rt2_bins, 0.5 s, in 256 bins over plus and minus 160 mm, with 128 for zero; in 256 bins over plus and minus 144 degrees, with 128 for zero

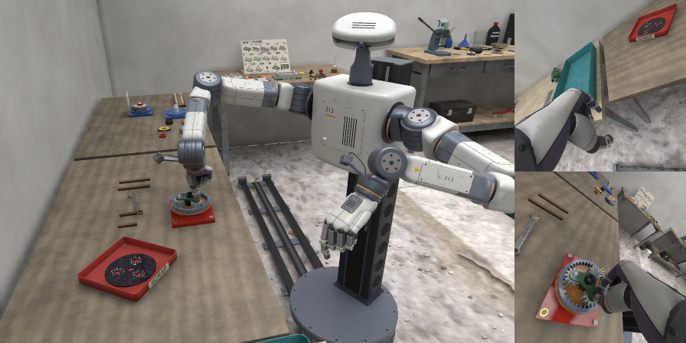R 509 -279 85, 0 0 -100, -66 -75 0, 0, tips 15 40 124, 17 52 124, 7 44 70, -10 41 63, -21 40 57. L 494 277 163, 0 0 -100, -99 17 0, 32, tips 15 -14 124, 15 -79 126, 6 -43 74, -9 -40 66, -21 -39 60. Base. Camera 1109 682 705, -61 -67 -44, -74 67 -1

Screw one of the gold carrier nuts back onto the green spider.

0 128 129 128 128 128 75 255 128 126 128 128 130 129 128 128 126 127 128 126 128 129 126 128 128 128 128 128 128 170 128 128 128 128 128 128 128 128 128 128 128 128 128 128 128 128 128 128
